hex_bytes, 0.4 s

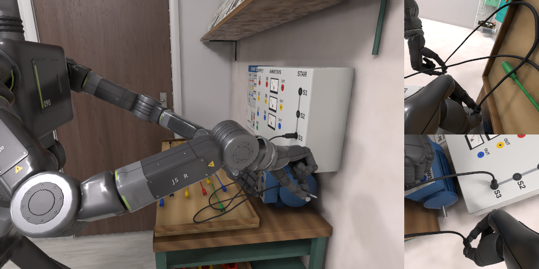R 218 268 493, 57 82 -7, 59 -35 73, 1, tips 13 34 125, 16 57 126, 7 44 67, -10 41 59, -22 40 54. L 148 365 651, 68 73 -10, -13 26 96, 3, tips 16 -30 124, 17 -52 126, 7 -44 65, -10 -43 57, -22 -41 52. Base. Camera 418, 0 28 96, 100 1 0

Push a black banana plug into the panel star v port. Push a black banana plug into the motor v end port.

800800800800800800FFF80080080080080080080080080080080080080080080080C80C803800800800FBE8038BB82C7F279C81F80080080080180F80E800800800800800800
